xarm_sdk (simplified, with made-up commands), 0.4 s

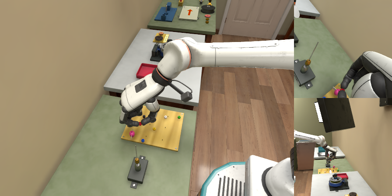R 628 62 828, 0 0 -100, 85 53 -1, 0, tips 25 51 155, 26 78 157, 9 63 92, -14 58 82, -31 59 74. Camera 446 438 1373, 27 -66 -70, -93 -36 -1
arm.set_servo_cartesian([628.2, 62.4, 827.7, -179.6, 0.1, 121.8])
arm.set_gripper_position(0)
arm.move_thumb(24.6, 50.7, 154.7)
arm.move_index(26.1, 77.7, 156.9)
arm.move_middle(9.1, 62.6, 91.7)
arm.move_ring(-14.3, 58.1, 81.9)
arm.move_little(-30.7, 58.5, 73.9)

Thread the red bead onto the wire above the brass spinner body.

arm.set_servo_cartesian([602.7, 141.0, 887.3, -179.5, -0.2, 114.6])
arm.set_gripper_position(2)
arm.move_thumb(25.3, 54.5, 153.5)
arm.move_index(27.3, 73.9, 155.1)
arm.move_middle(9.0, 62.6, 91.6)
arm.move_ring(-14.2, 60.0, 81.2)
arm.move_little(-30.1, 58.5, 73.6)
